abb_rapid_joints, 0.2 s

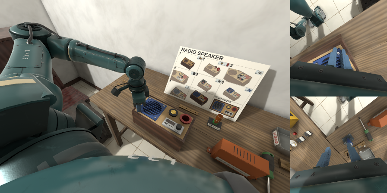R joints 118 90 -97 114 -81 109 -133, 334 -435 1064, 1 0 -100, 36 93 1, 49. L joints 111 69 -122 130 87 -75 17, 338 273 914, 0 0 -100, 67 74 0, 13. Torso joints 389. Base. Head 37 45. Camera 94 49 1319, 56 43 -71, 61 -80 0
T_ROB_R: MoveAbsJ [118.1,89.9,-97.1,113.8,-81.2,108.6,-133.3], vmax, fine, tool0;
T_ROB_R: g_MoveTo 48.8;
T_ROB_L: MoveAbsJ [110.8,69.1,-122.4,130.2,87.1,-75.4,17.4], vmax, fine, tool0;
T_ROB_L: g_MoveTo 12.6;
Set_torso [388.5];
Set_base [0.0,0.0,0.0];
Set_head [37.3,45.1];

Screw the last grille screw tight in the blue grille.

T_ROB_R: MoveAbsJ [117.8,90.1,-97.4,114.0,-81.4,108.2,-133.4], vmax, fine, tool0;
T_ROB_L: MoveAbsJ [108.9,69.0,-120.8,130.5,86.5,-75.8,48.6], vmax, fine, tool0;
Set_torso [390.5];
Set_base [0.0,-0.1,0.0];
